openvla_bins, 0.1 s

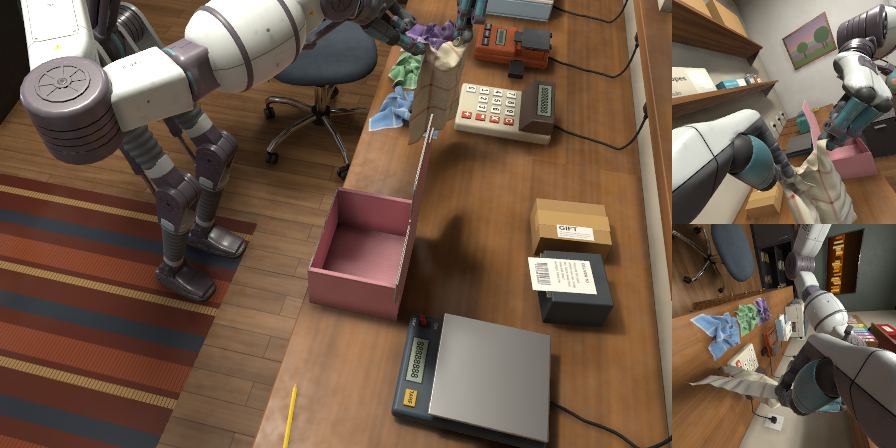R 154 -345 1197, 76 51 40, 15 -74 66, 0, tips 15 53 152, 29 60 154, 9 55 79. L 251 -376 1217, -13 92 38, -10 -40 91, 0, tips 11 -58 149, 28 -49 150, 9 -56 78. Base. Camera 1743, 0 -66 -75

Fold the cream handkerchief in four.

128 127 127 128 128 129 1 128 128 128 128 128 128 128 128 128 128 128 128 128 128 128 1 128 128 128 128 128 128 128 128 128 128 128 128
